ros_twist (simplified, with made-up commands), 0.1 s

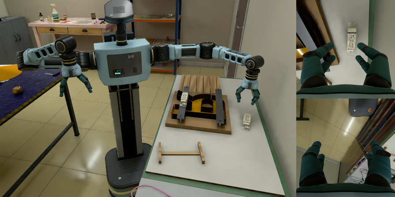R 337 -269 316, 0 0 -100, 0 100 0, 112, tips 19 -66 131, 19 66 131, -19 66 131, -19 -66 131. L 415 624 153, 0 0 -100, 64 77 -1, 54, tips 19 35 131, 19 -35 131, -19 -35 131, -19 35 131. Base. Camera 1315 -144 794, -84 19 -50, 24 97 -3

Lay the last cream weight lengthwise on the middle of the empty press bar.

right_twist: {linear: {x: 0.000, y: 0.000, z: 0.000}, angular: {x: 0.00, y: 0.00, z: 0.00}}
right_gripper: {position: 0.112}
right_thumb: {thumb_x: 0.000, thumb_y: 0.000, thumb_z: 0.000}
right_index: {index_x: 0.000, index_y: 0.000, index_z: 0.000}
right_middle: {middle_x: 0.000, middle_y: 0.000, middle_z: 0.000}
right_ring: {ring_x: 0.000, ring_y: 0.000, ring_z: 0.000}
left_twist: {linear: {x: 0.060, y: 0.032, z: -0.168}, angular: {x: 0.00, y: 0.00, z: 0.00}}
left_gripper: {position: 0.055}
left_thumb: {thumb_x: 0.000, thumb_y: 0.000, thumb_z: 0.000}
left_index: {index_x: 0.000, index_y: 0.000, index_z: 0.000}
left_middle: {middle_x: 0.000, middle_y: 0.000, middle_z: 0.000}
left_ring: {ring_x: 0.000, ring_y: 0.000, ring_z: 0.000}
cmd_vel: {linear: {x: 0.000, y: 0.000}, angular: {z: 0.00}}
